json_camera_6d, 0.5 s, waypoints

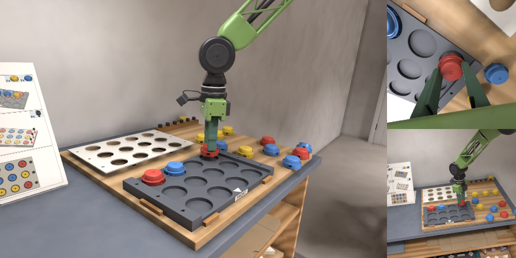R 44 50 704, -4 96 27, -13 -28 95, 36. Base. Camera 301, 5 -96 -28
{"arm": {"position": [0.044, 0.050, 0.704], "rotation": [-0.991, -0.003, -0.136, -0.130, -0.275, 0.953], "gripper": 0.036}, "base": [0.000, 0.000, 0.000]}

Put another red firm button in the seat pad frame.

{"arm": {"position": [0.043, 0.068, 0.710], "rotation": [-0.990, -0.010, -0.137, -0.129, -0.273, 0.953], "gripper": 0.028}, "base": [0.000, 0.000, 0.000]}
